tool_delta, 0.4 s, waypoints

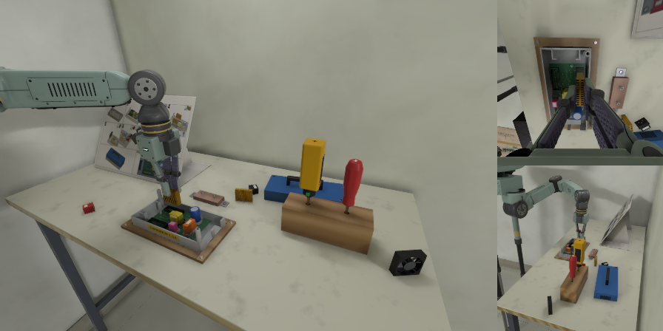R -212 293 493, 0 100 0, 44 0 90, 11. Base. Camera 1182, -1 43 90, 100 3 0

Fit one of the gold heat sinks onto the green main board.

R501500513499501500489 B500500500
